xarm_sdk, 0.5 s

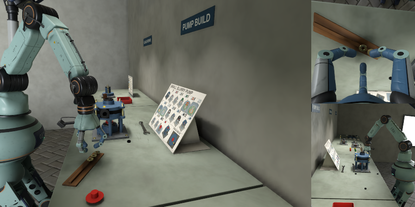R 356 -350 912, 1 0 -100, 43 90 0, 35, tips 0 -26 133, 22 12 133, -22 13 133. Base. Camera 412 -1108 1258, 27 94 -22, 96 -27 1
arm.set_servo_cartesian([355.5, -350.0, 912.5, 179.8, 0.3, 154.7])
arm.set_gripper_position(209)
arm.move_thumb(0.0, -25.9, 132.9)
arm.move_index(21.9, 12.4, 132.5)
arm.move_middle(-22.0, 12.7, 132.8)
base.move(0.0, 0.0, 0.0)

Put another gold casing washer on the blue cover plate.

arm.set_servo_cartesian([355.9, -351.6, 893.0, 179.9, 0.3, 156.0])
arm.set_gripper_position(208)
arm.move_thumb(0.0, -25.5, 132.4)
arm.move_index(22.5, 11.7, 132.5)
arm.move_middle(-22.1, 12.7, 132.7)
base.move(0.0, 0.2, 0.0)
